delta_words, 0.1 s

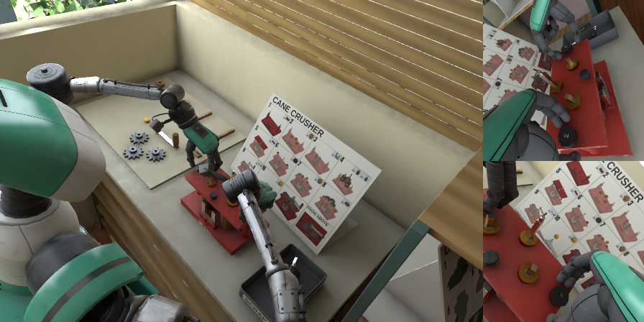R 88 711 567, 0 100 -2, 51 2 86, 45, tips 15 16 124, 24 75 125, 7 76 126, -10 41 61, -22 40 55. L -52 710 721, -2 100 -1, -90 -1 43, 43, tips 16 -18 124, 24 -75 126, 6 -75 125, -10 -41 60, -22 -40 55. Base. Camera 846, 6 68 73, 100 -9 0

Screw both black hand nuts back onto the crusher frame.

R right 1 tipaway 1 ccw 26 close 1t500500500i500501500m500501500r500500503l500500501 L right 1 down 1 ccw 25 open 1t499501500i500500500m500499500r500501504l500500501 B500500500
